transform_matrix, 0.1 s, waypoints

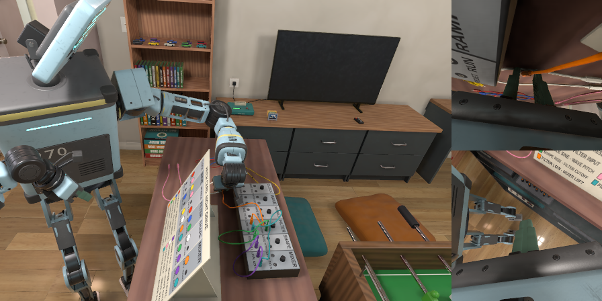R 288 9 186, -16 50 -85, 95 30 0, 0. L 301 496 19, -53 18 -83, -32 -95 -1, 24. Base. Camera 1005 -9 781, -68 48 -55, 54 84 7
right matrix: -0.258 0.953 -0.159 0.288 0.812 0.303 0.499 0.009 0.524 0.000 -0.852 0.186; gripper: 0.000
left matrix: 0.785 -0.318 -0.532 0.301 -0.260 -0.948 0.183 0.496 -0.562 -0.005 -0.827 0.019; gripper: 0.024
base: 0.000 0.000 0.000

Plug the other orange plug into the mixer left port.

right matrix: -0.258 0.952 -0.167 0.288 0.810 0.307 0.500 0.008 0.527 -0.006 -0.850 0.186
left matrix: 0.789 -0.316 -0.527 0.301 -0.260 -0.949 0.180 0.496 -0.557 -0.005 -0.831 0.019; gripper: 0.000
